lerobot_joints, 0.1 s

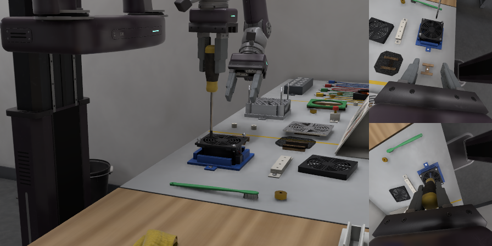R joints -17 11 36 106 0 28 -59, 372 -91 1043, 0 -1 -100, -97 23 0, 30. L joints 16 32 51 88 66 45 11, 372 127 942, 1 -67 -74, -100 0 -1, 55. Torso joints 830. Base. Camera 731 -1068 1163, -39 89 -23, 92 40 0
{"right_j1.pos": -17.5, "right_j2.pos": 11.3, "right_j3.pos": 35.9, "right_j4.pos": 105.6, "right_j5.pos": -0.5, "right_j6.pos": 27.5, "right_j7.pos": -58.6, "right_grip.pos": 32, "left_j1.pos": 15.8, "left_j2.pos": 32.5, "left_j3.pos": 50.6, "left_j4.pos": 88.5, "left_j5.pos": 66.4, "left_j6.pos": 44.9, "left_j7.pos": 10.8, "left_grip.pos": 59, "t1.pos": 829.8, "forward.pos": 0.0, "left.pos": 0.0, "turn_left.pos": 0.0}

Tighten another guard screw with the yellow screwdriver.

{"right_j1.pos": -17.8, "right_j2.pos": 9.8, "right_j3.pos": 36.4, "right_j4.pos": 107.6, "right_j5.pos": 0.2, "right_j6.pos": 26.6, "right_j7.pos": -87.4, "right_grip.pos": 0, "left_j1.pos": 15.8, "left_j2.pos": 32.5, "left_j3.pos": 50.6, "left_j4.pos": 88.5, "left_j5.pos": 66.4, "left_j6.pos": 44.9, "left_j7.pos": 10.8, "left_grip.pos": 59, "t1.pos": 829.8, "forward.pos": 0.0, "left.pos": 0.0, "turn_left.pos": 0.0}
